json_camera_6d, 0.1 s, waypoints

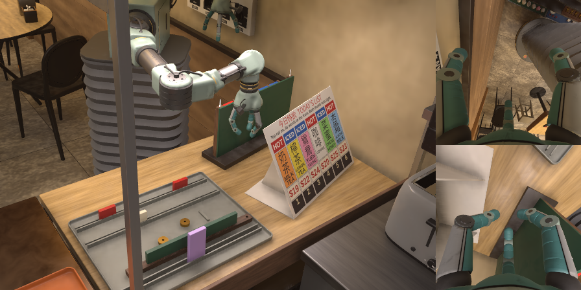R 98 -50 1588, -1 86 51, -64 -40 66, 36, tips 0 -26 147, 23 13 147, -22 13 147. L 10 -487 2024, -5 84 54, -10 53 -84, 142, tips 0 82 147, 71 -41 147, -71 -41 147. Base. Camera 974, 5 -84 -54
{"right": {"position": [0.098, -0.050, 1.588], "rotation": [-0.770, 0.319, -0.553, -0.638, -0.401, 0.657], "gripper": 0.036, "thumb": [0.000, -0.026, 0.147], "index": [0.023, 0.013, 0.147], "middle": [-0.022, 0.013, 0.147]}, "left": {"position": [0.010, -0.487, 2.024], "rotation": [0.993, 0.099, -0.059, -0.102, 0.533, -0.840], "gripper": 0.142, "thumb": [0.000, 0.082, 0.147], "index": [0.071, -0.041, 0.147], "middle": [-0.071, -0.041, 0.147]}, "base": [0.000, 0.000, 0.000]}

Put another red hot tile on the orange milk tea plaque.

{"right": {"position": [-0.007, 0.015, 1.552], "rotation": [-0.773, 0.313, -0.552, -0.635, -0.405, 0.658], "gripper": 0.036, "thumb": [0.000, -0.027, 0.147], "index": [0.023, 0.013, 0.147], "middle": [-0.021, 0.012, 0.147]}, "left": {"position": [0.010, -0.487, 2.024], "rotation": [0.993, 0.098, -0.059, -0.102, 0.533, -0.840], "gripper": 0.142, "thumb": [0.000, 0.082, 0.147], "index": [0.071, -0.041, 0.147], "middle": [-0.071, -0.041, 0.147]}, "base": [0.000, 0.000, 0.000]}
